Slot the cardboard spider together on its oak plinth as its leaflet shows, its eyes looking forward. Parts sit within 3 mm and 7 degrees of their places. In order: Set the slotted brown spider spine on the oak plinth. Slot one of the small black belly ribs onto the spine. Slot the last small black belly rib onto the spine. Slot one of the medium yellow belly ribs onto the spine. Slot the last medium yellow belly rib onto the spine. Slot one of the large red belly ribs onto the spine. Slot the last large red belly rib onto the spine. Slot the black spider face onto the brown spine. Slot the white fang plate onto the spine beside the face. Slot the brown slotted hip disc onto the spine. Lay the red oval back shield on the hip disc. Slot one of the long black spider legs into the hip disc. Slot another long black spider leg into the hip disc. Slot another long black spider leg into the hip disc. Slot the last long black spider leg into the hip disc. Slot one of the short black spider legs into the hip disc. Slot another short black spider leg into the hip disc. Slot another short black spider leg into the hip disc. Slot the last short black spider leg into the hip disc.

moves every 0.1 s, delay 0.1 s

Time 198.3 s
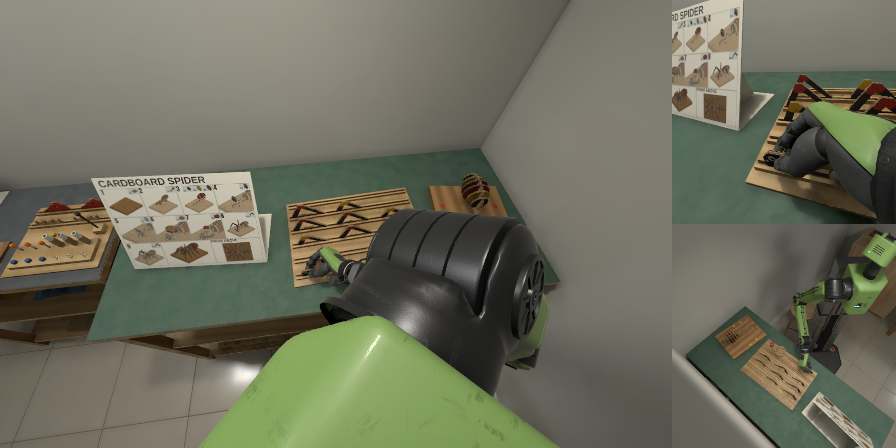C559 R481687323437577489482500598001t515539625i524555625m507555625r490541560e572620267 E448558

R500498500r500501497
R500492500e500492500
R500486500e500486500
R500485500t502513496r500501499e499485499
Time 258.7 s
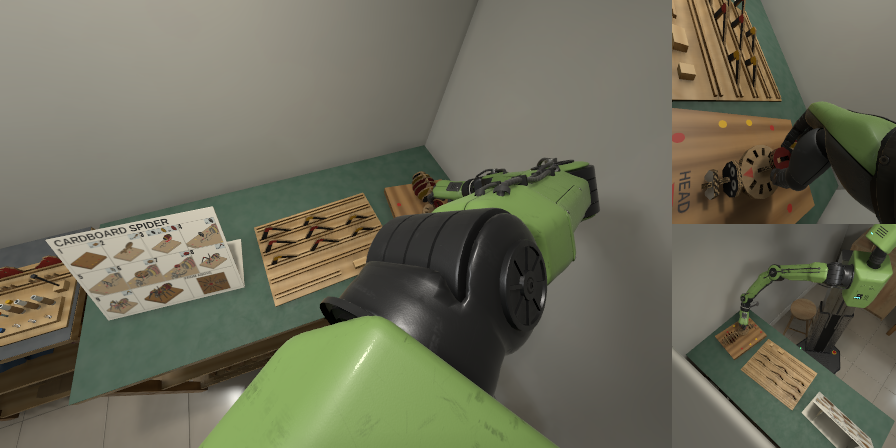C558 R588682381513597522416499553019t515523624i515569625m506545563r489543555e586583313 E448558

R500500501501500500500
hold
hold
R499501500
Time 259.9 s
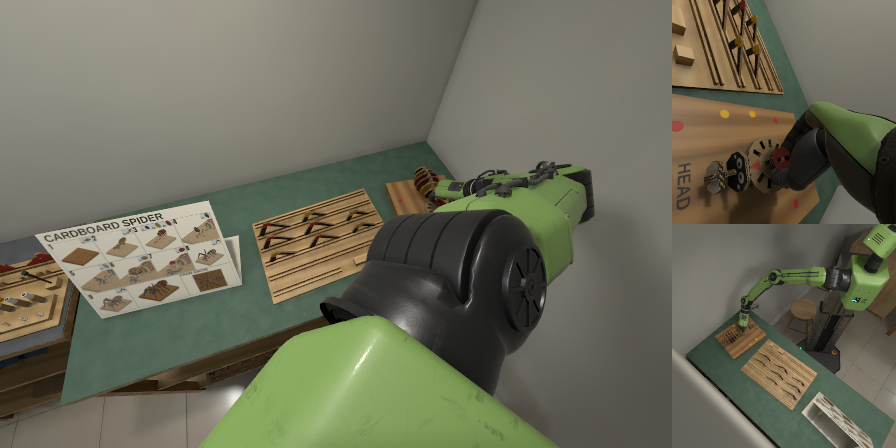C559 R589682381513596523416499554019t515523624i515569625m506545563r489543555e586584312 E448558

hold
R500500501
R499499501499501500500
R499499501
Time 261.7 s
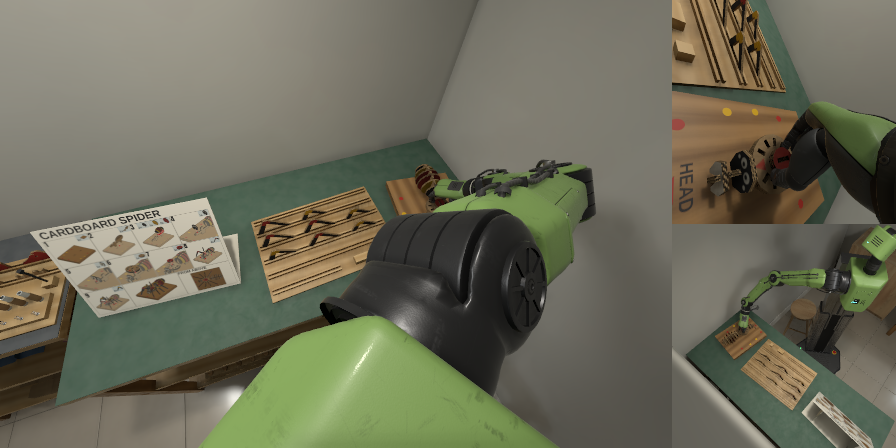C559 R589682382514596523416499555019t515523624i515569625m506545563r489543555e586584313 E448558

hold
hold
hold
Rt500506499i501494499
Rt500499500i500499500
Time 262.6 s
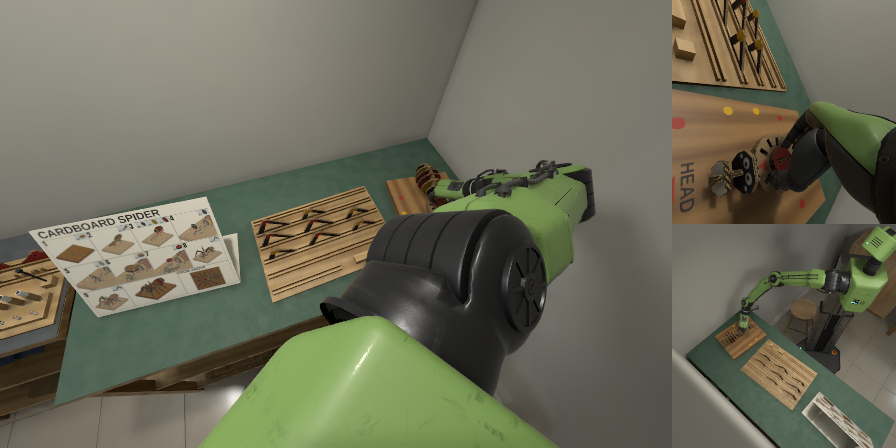C559 R589682382514596523417499555022t514521624i515572625m506545563r489543555e586584313 E448558

Rt500497500i500503500
hold
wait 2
R500499500t500499500
R500495500e500496500
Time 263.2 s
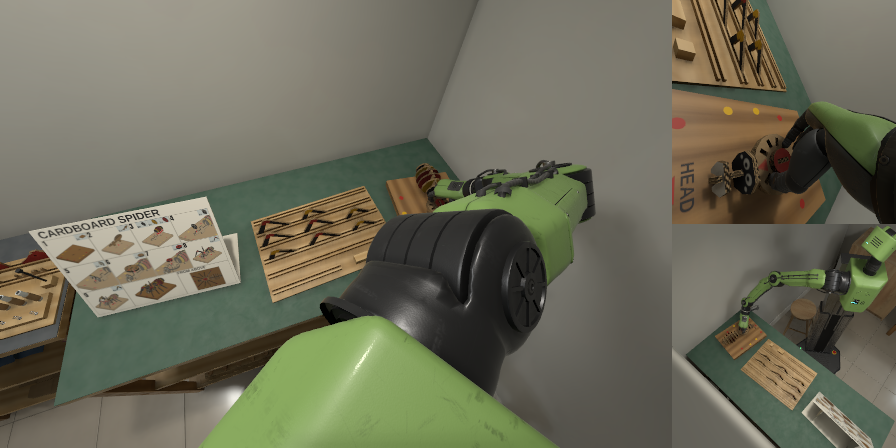C559 R589682382514596523417499555027t514518624i515575625m506545563r489543555e586584313 E448558

R500487500t501500500m500499502r500499502e500488500
R499479499m500499506r501498506e500480500
R499475499m500498507r501497506e500477500
R499477499m500499507r500498506e500478500
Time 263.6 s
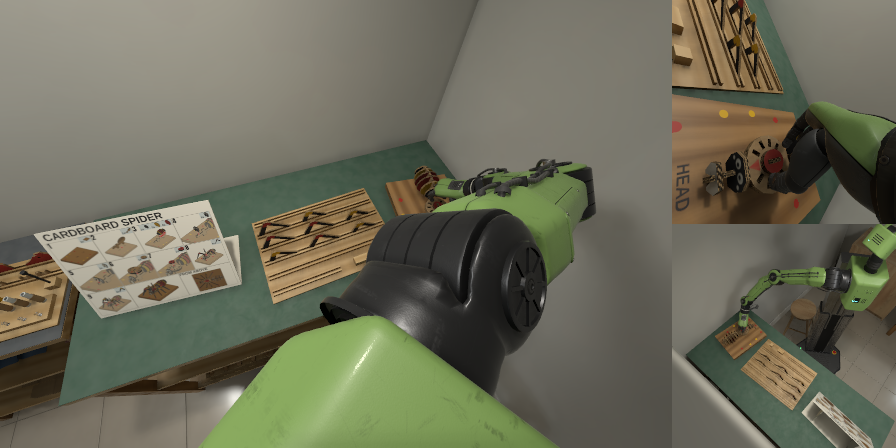C559 R589681382513597522416499555027t515518624i515575625m506544565r490542558e586584313 E448558

R500483499m500500505r500499505e500483499
R500492499m500501504e500492499
R500498500
hold
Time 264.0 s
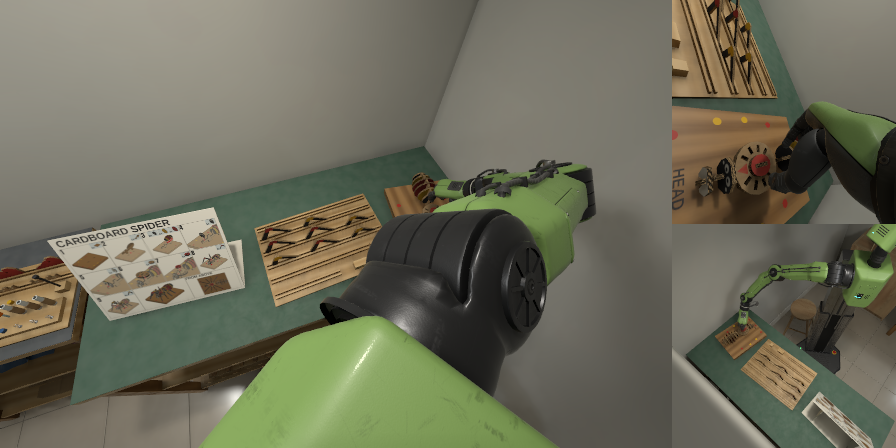C558 R589682382514597522416499555026t515518624i515575625m506543573r490540565e586584313 E448558

Rr500500501
hold
hold
Rt500498501i500503501m500500503
Rt500490502i502511502m499501517
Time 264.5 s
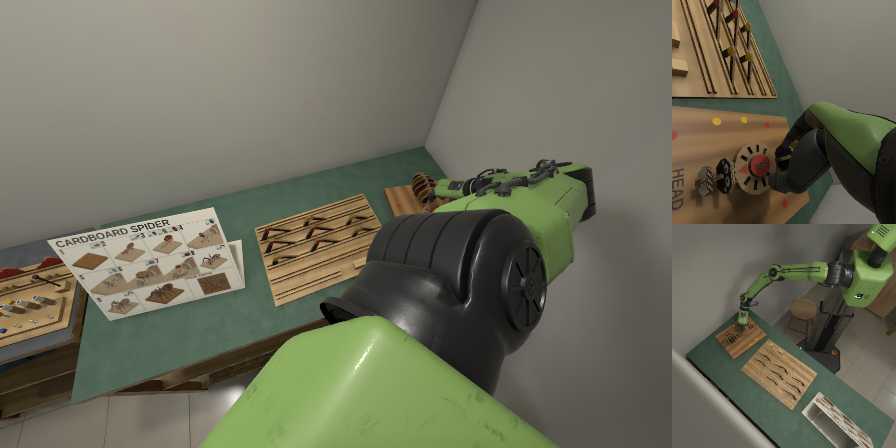C559 R589681382514597522416499555027t515518624i515575625m506544574r490540566e586584313 E448558

Rt500480501i504521501m498519539
Rt500476499i505525498m499552546
Rt500480497i506519497m501555532
Ri505509498
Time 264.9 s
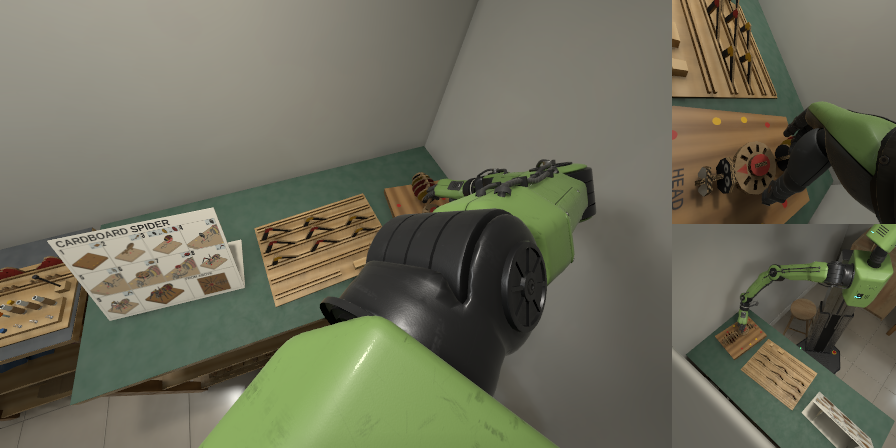C559 R589681382514597522416499555078t515495625i519600626m505576622r490540566e586584313 E448558

Rm501520500
hold
Rm500505499
hold
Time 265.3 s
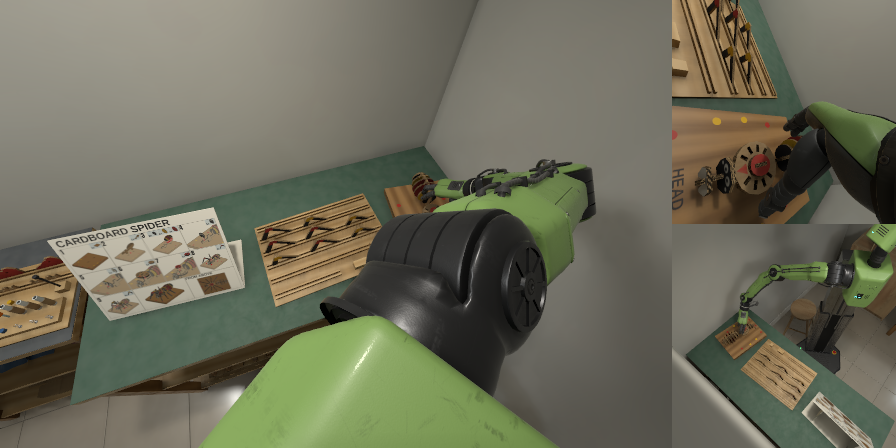C559 R589681382514597522416499555096t515488623i523605624m506606625r490540566e586584313 E448558

B500500502
B500500513
B500500532
R498499501 B500500548
R497499501 B500500554
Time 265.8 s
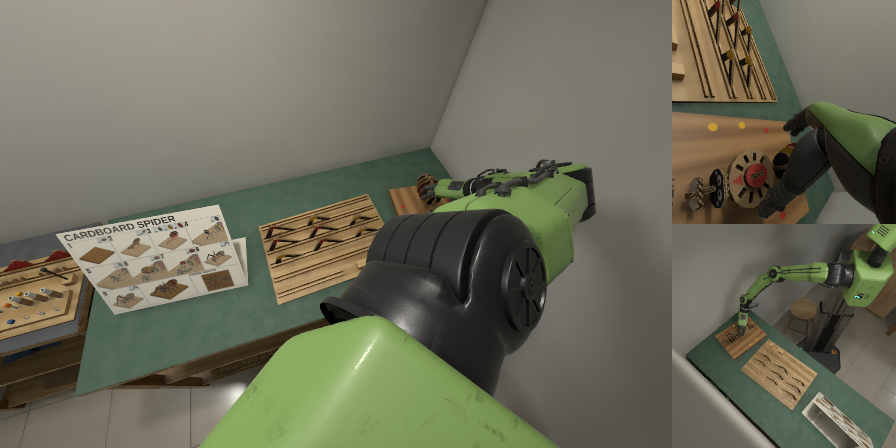C558 R589682382513597522416499555096t515488623i523605624m506606625r490540566e585584313 E448558

B500500551
R499500499 B500500538
B500500519
R502500498
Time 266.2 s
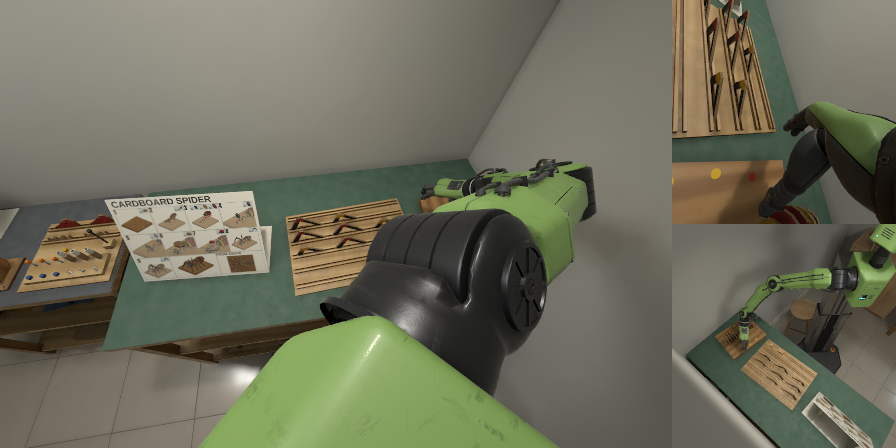C559 R589681382514597522416499555096t515488623i523605624m506606625r490540566e587583313 E448558

R503500498
hold
hold
R499499501
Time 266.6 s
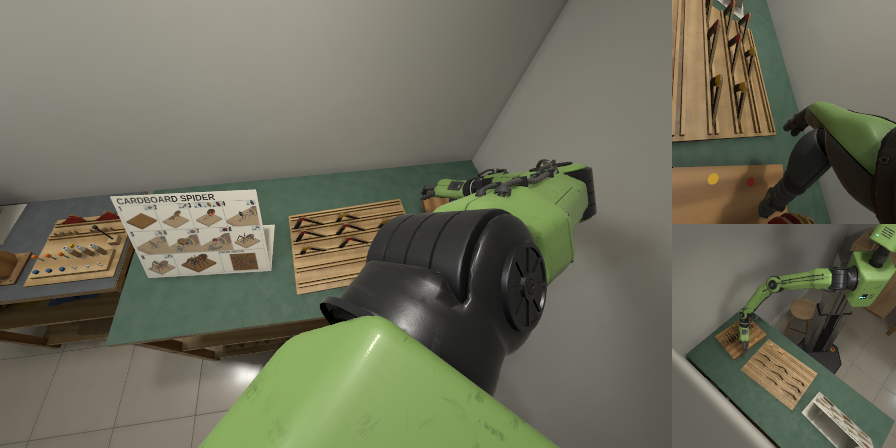C558 R589682382513597522416499555096t515488623i523605624m506606625r490540566e586584313 E448558

hold
hold
hold
hold
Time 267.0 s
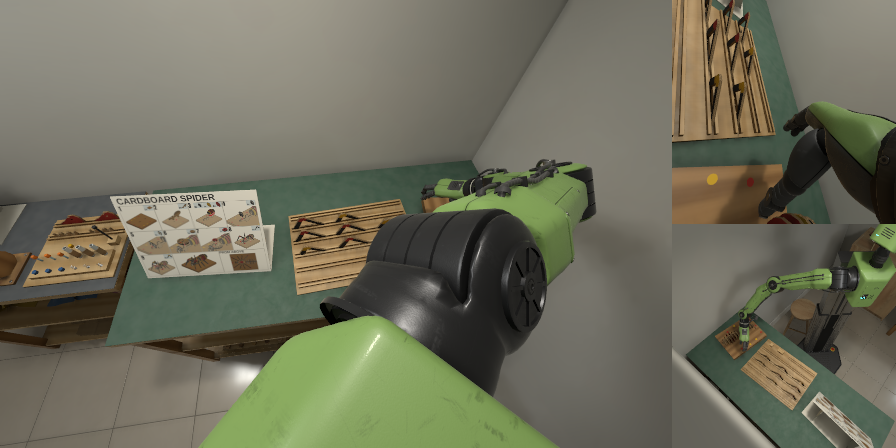C559 R589681382514597522416499555096t515488623i523605624m506606625r490540566e586584313 E448558

hold
hold
hold
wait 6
R490494502500495501500t500514502i500490501m500492500
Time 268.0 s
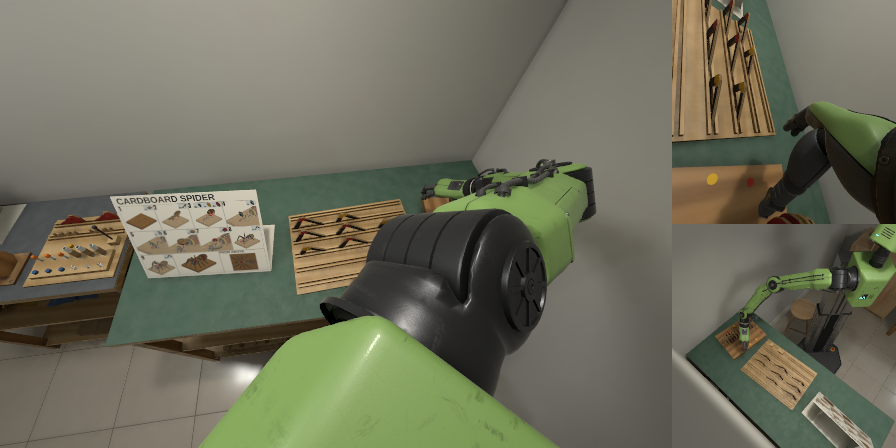C559 R589681382514597522416499555096t515488623i523605624m506606625r490540566e586584313 E448558

R480488505500489502500t500517502i500486501m500488500
R473484506500485502500t500515501i500487500m500488500
R469481506500483502500t500510500i500489500m500488500
R467480506500482502500t500510500i500488500m500488500
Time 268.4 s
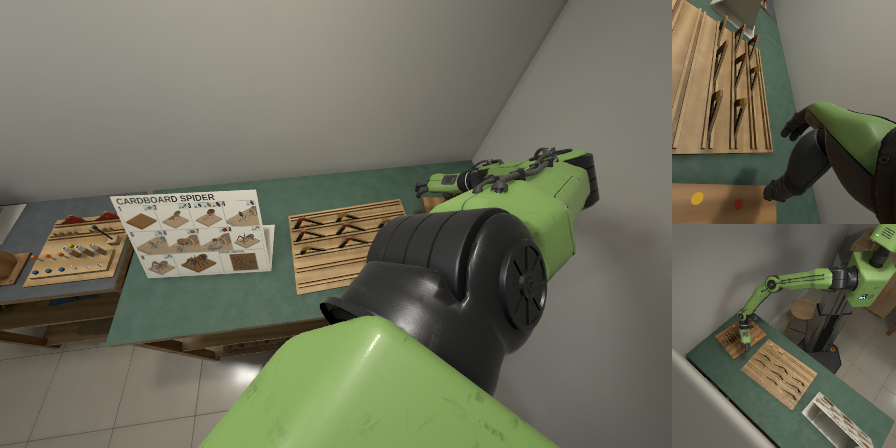C559 R580676384507597524408497540073t515505625i523590625m506594625r490540566e585580316 E448558

R467479505500482502500t500513500i500488500m500488500
R467479505501482503500t500511500i500489500m500488500
R466479504501482503500t500509500i500488500m500488500
R466479503500482502500t500509500i500488500m500488500
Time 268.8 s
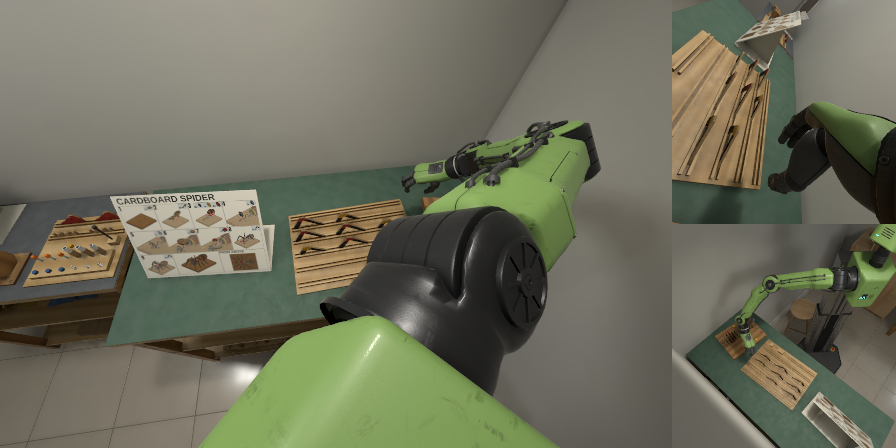C559 R565667387497597526401493514044t515518625i523576626m506578625r490540566e583573323 E448558

R467478502500482502500t500510500i500494500m500488500
R467479501500482502500t500504500i500495500m500495500
R466479500501482502500t500505500m500496500
R466479499501482502500t500504499i500496499m500498499r500500499
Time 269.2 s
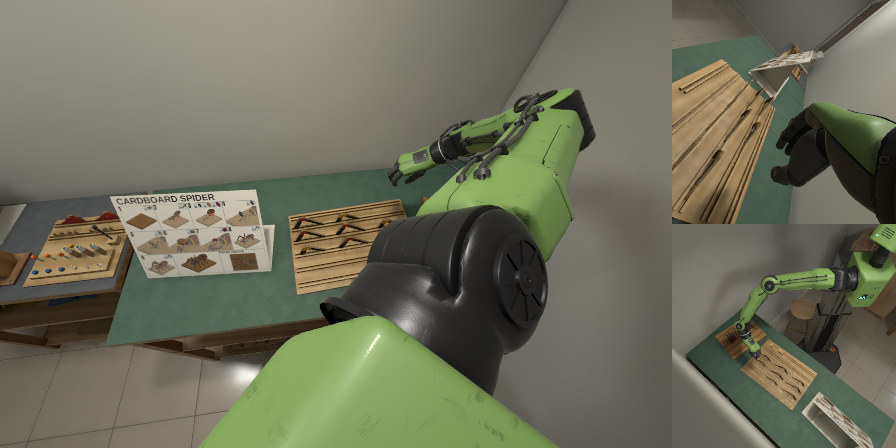C559 R550658388488596524401491487025t515526625i523566626m506566625r490540566e578566330 E448558

R466478498501481501500t500503500i500499500m500498500r500501500
R467479497500482501500t500501500
R467479496500482501500
R468479496501482501500
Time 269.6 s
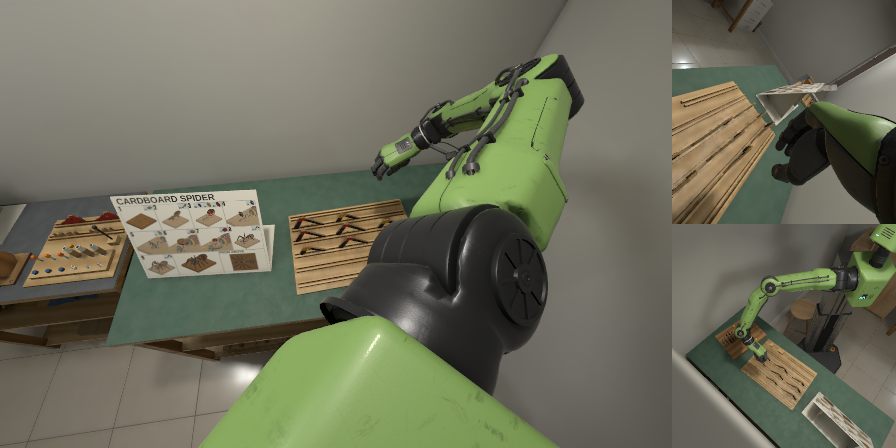C559 R535650387480596521409489460020t515529625i523564626m506565625r490541566e571558337 E448558

R468479495501482501500r500499500
R468479494501482502500
R468479492501482502500
R468479492501482501500
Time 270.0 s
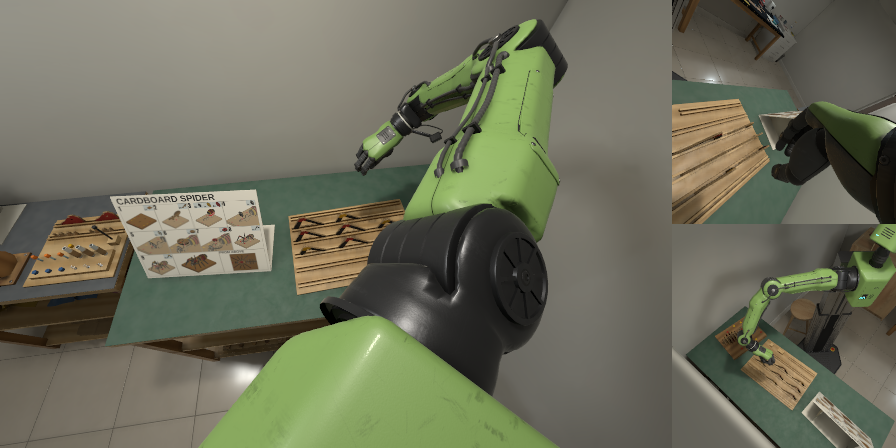C559 R521641385473595516423489437020t515529625i523565626m506564625r490540566e562551342 E448558

R469480491501482500500
R470480490501482501500
R470480489501482501500
R470480489501482501500
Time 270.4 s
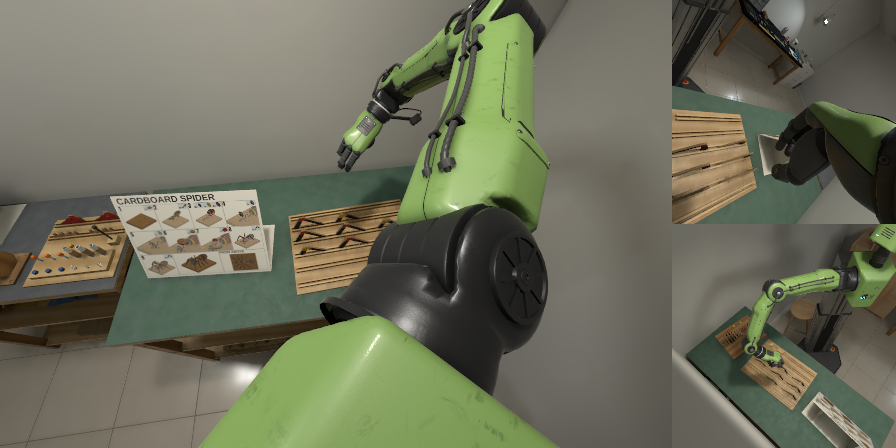C559 R508632381469594509444489418020t515529625i523565626m506564625r490540566e552543347 E448558

R471480488501482500500
R472480488501482500500
R472481487501482500500
R472480486501482501500
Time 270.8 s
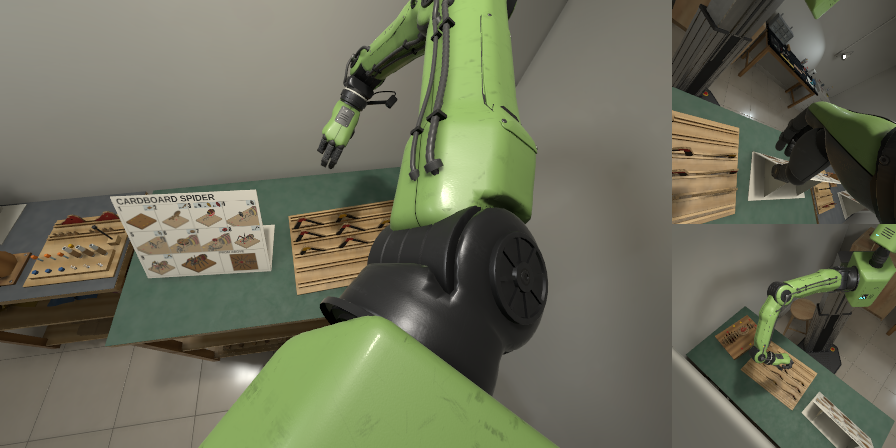C559 R495624376467594502468491406020t515529625i523565626m506564625r490540566e540535349 E448558

R473480486502482501500
R474481486502482500500
R474481485502483500500
R476482486502484500500
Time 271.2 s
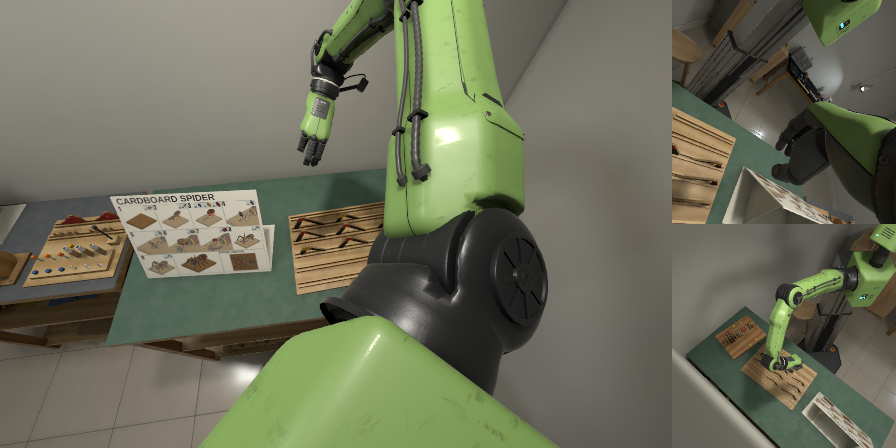C559 R483615369467594495495493400020t515529625i523565626m506564625r490540566e526527349 E448558

R479484487501485500500
R484487489501488500500
R488490492501491500500
R494494496
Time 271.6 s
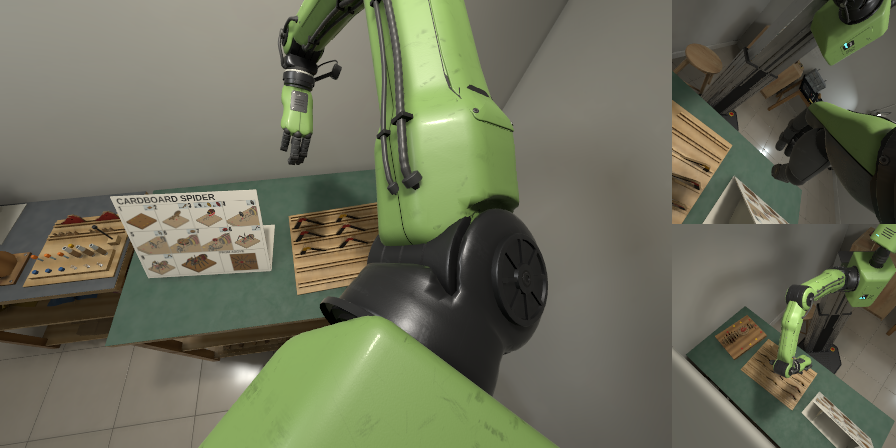C558 R475609364469595491515496401020t515529625i523565626m506564625r490540566e516521347 E448558

hold
hold
hold
R500500499
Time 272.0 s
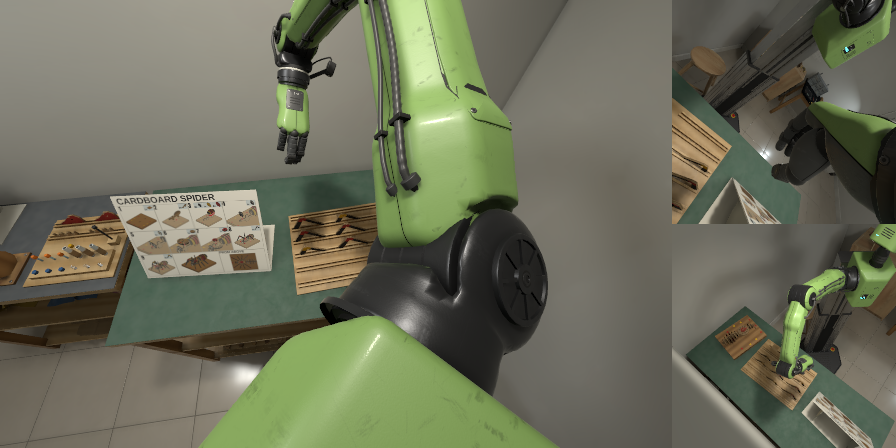C559 R474608364469595491517496402020t515529625i523565626m506564625r490540566e513519346 E448558

R499502499
R499505499e499506500
R500509500e499511500
R500513500e500514500
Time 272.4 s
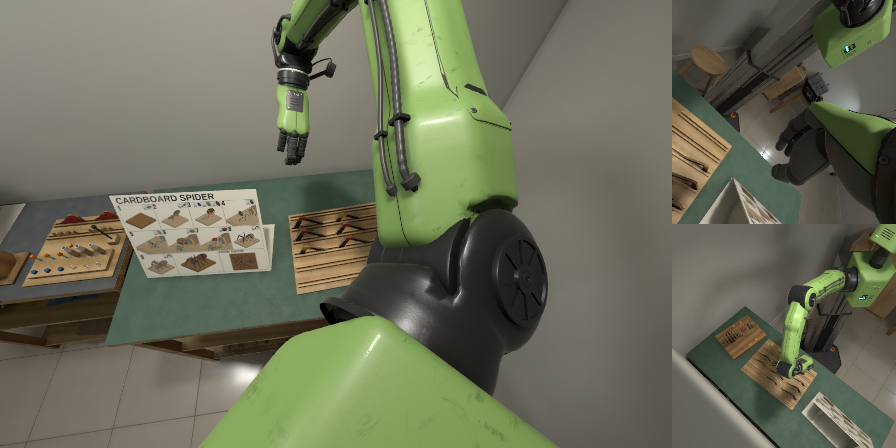C558 R474608363469595491517496402020t515529625i523565626m506564625r490540566e514519346 E448558

R500517500e499517500
R500520500e499520500
R500523500e499522500
R499526500e498524501
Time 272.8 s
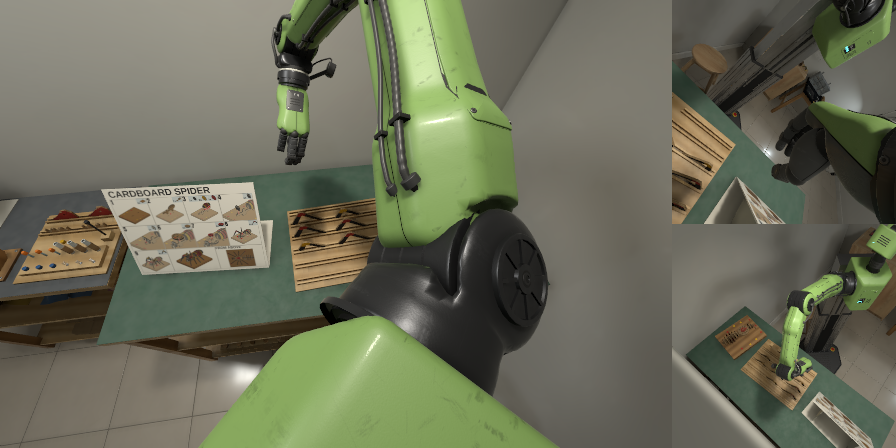C559 R474608363469595491517496402020t515529625i523565626m506564625r490540566e513518346 E448558

R499526500e498524501
R499524500e499523500
R500522500e500522500
R500523500e499522500
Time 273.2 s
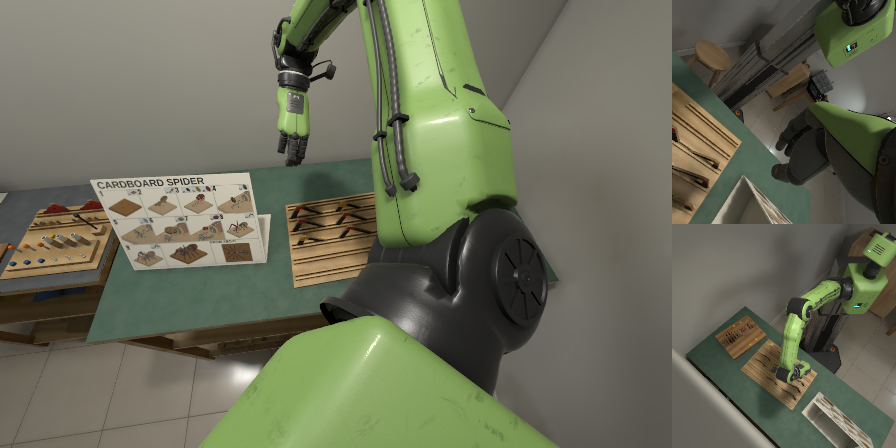C559 R474610363469595491517496402020t515529625i523565626m506564625r490540566e513519346 E448558

R499522500e499522500
R499522500e499522500
R499522500e499522500
R500523500e499523500
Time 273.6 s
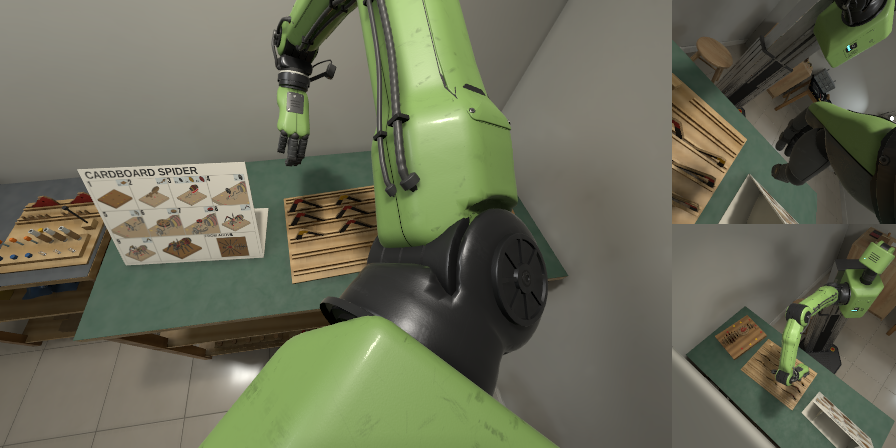C559 R474609363469595491517496402020t515529625i523565626m506564625r490540566e513519346 E448558

R500523500e499523500
R500523500e499523500
R499523500e499522500
R499523500e499522500
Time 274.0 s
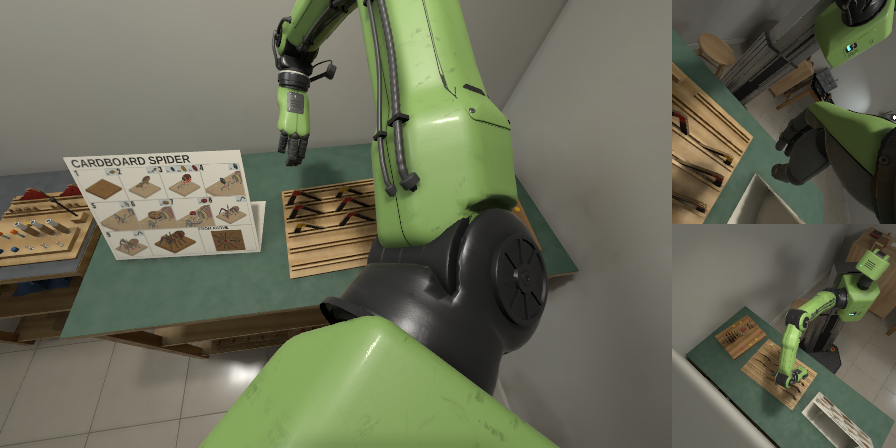C559 R474609363469595491517496402020t515529625i523565626m506564625r490540566e513519346 E448558

R499523500e499522500
R499522500e499522500
R500522500e499522500
R500522500e500522500
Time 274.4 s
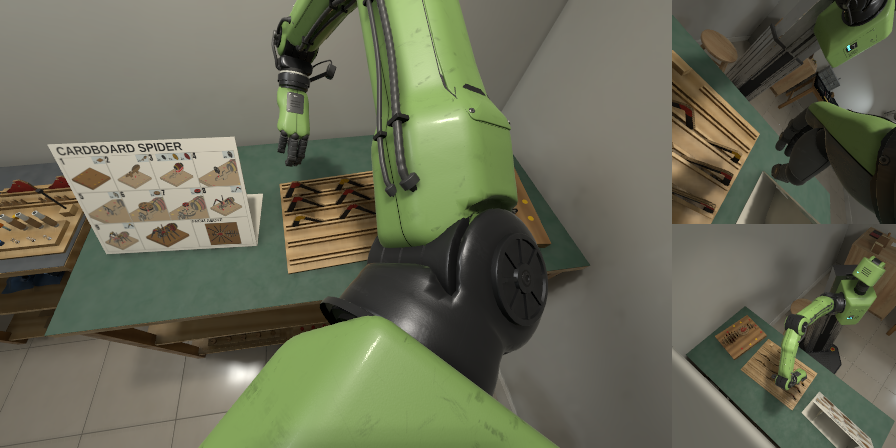C559 R474609363469595491517496402020t515529625i523565626m506564625r490540566e513519346 E448558

R499523500e499523500
R499522500e499522500
R499522500e499522500
R500524500e499523500
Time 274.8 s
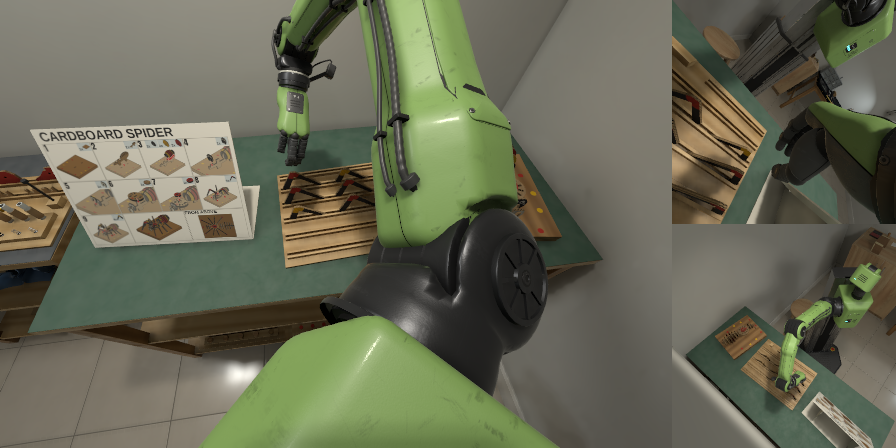C559 R474609363469595491517496402020t515529625i523565626m506564625r490540566e513519346 E448558

R500523500e499523500
R500523500e499523500
R499523500e499522500
R499523500e499522500
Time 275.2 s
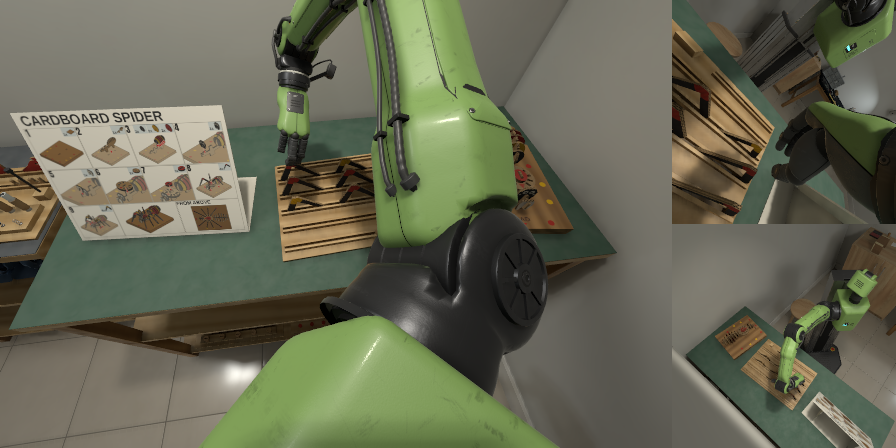C559 R474609364469595491517496402020t515529625i523565626m506564625r490540566e513519346 E448558

R499520500e500521500
R500516500e501520499
R500512500e500515499
R500509500e500510500
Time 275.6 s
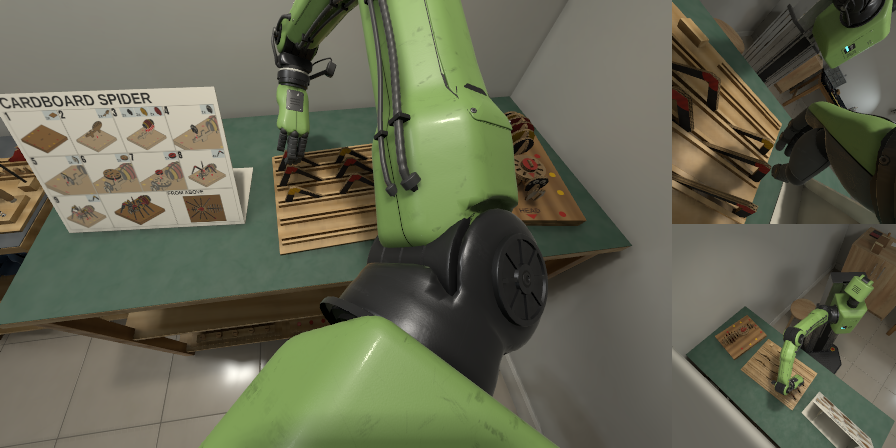C559 R474608364469595491517496402020t515529625i523565626m506564625r490540566e513519346 E448558

R500505499
hold
hold
hold
R499512500502499500500
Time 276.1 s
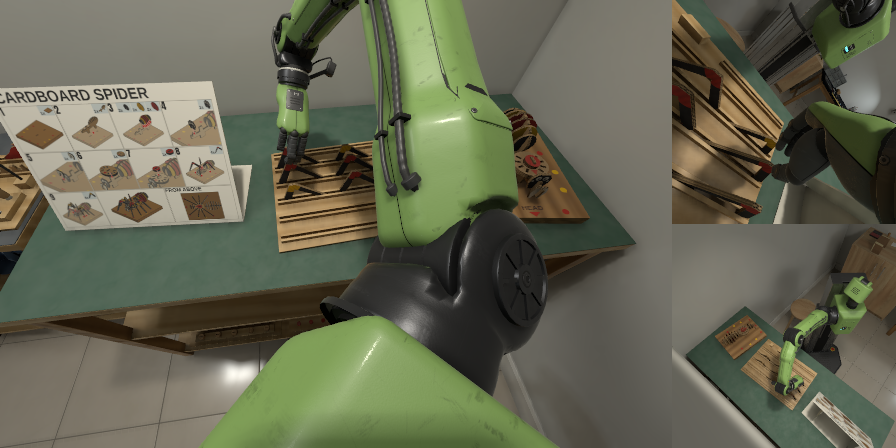C559 R474608363469595491517496402020t515529625i523565626m506564625r490540566e514519346 E448558

R499522501503498500500
R499523500503498500500
R499517500503499500500
R500509500
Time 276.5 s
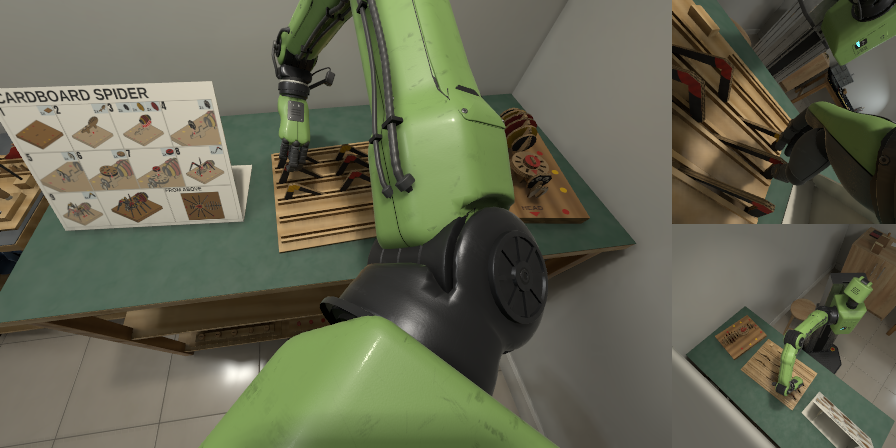C559 R473615364469595493519499402020t515529625i523565626m506564625r490540566e511522347 E448558

hold
hold
hold
Rt500506500i500494500m500495500
hold
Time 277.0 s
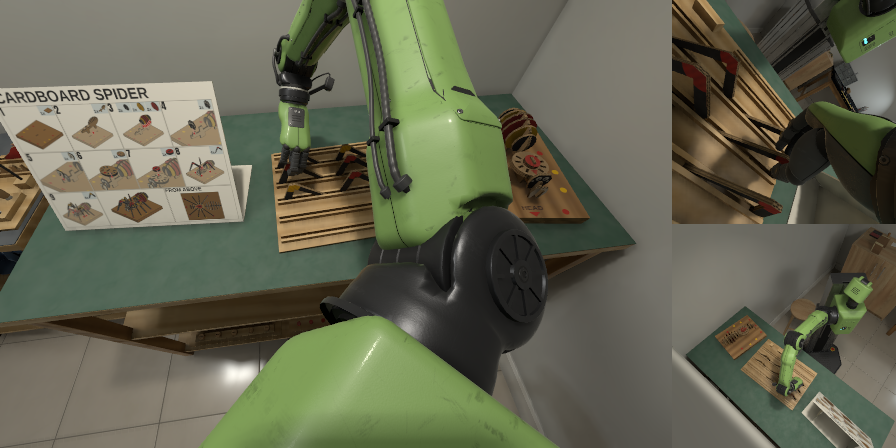C559 R473617364469595495520501402020t515530625i523564626m506564625r490540566e511523347 E448558

Rt500506500i500494500m500495500
Rt500506500i500494500m500495500
Rt500506500i500494500m500495500
Rt500506500i500493500m500495500
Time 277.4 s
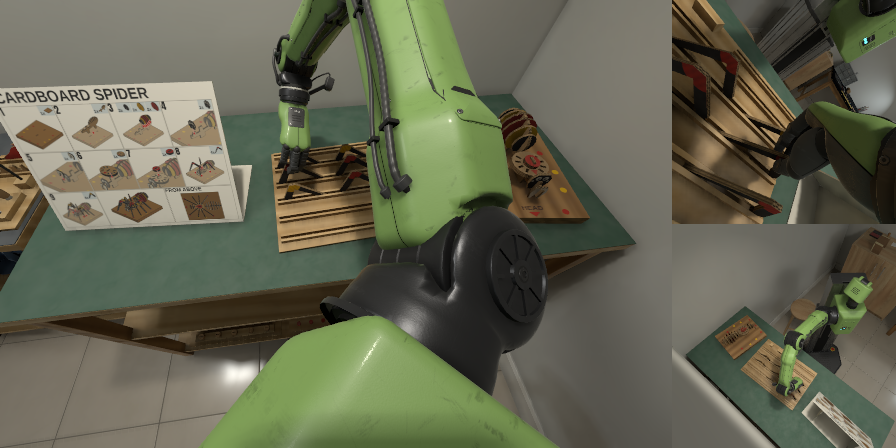C559 R473617364469595495520501402005t515537625i524557626m506557626r490540566e511523347 E448558

Rt500501499i500498499m500494499
Rt500507498i499496498m500498499
Rt501512496i499494497m500497498r500501498
Rt502518494i499495497m500497498r500500497
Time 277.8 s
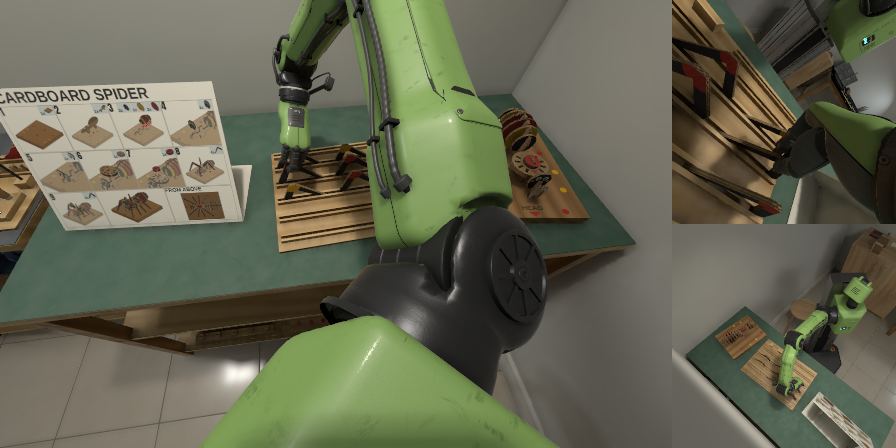C559 R473617364469595495520501402002t515536626i524553626m506554626r490540566e511523347 E448558

Ri499495497m500497498r500500497
Ri499495497r500500497
Rt501516495i499495497r500500497
hold
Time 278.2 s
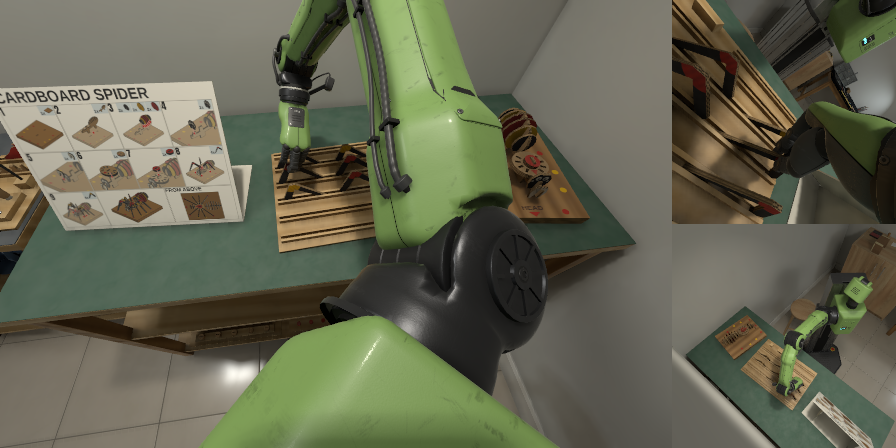C558 R473617364469595495520501402001t515537625i524553626m506554625r490540562e511523347 E448558

Ri498495497r500500497
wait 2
Rt502516495i499495497r500501498
hold
R500498500
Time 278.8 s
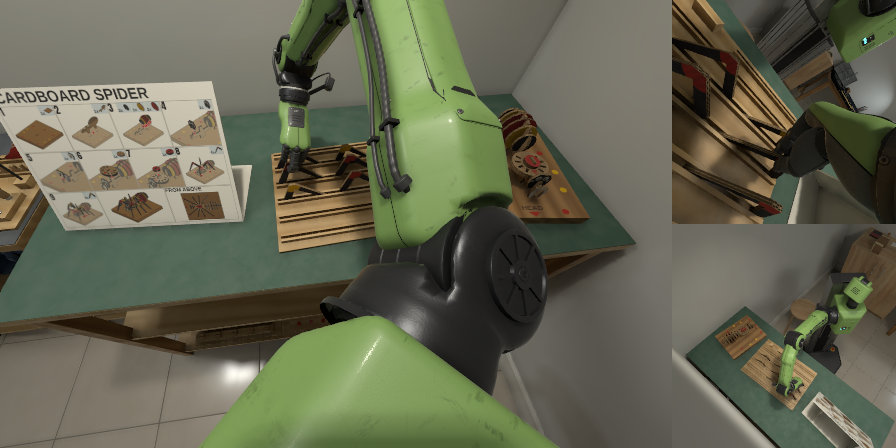C558 R473617364469595495519501402001t515537625i523553626m506554625r490541558e511523347 E448558

R500494500i499495497r500501499e500494500
R500488500e500487500
R500483499e499482500
R500479499i499495497m500498499r500501499e500479500
